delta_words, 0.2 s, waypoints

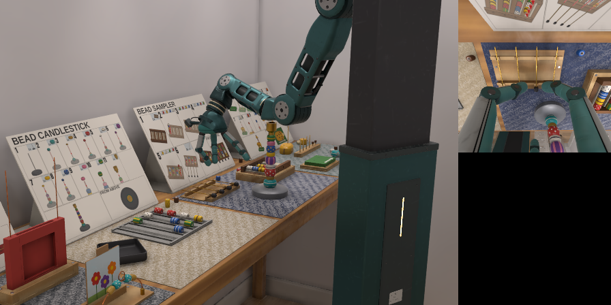R -42 458 1859, 6 100 -3, 86 -4 52, 91, tips 0 -23 152, 20 12 153, -100 58 134. Base. Camera 560, 0 23 97, 100 -1 0

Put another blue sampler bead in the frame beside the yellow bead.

R left 14 near 51 tipaway 0 open 1t500499499i500500500m500500500 B500500500
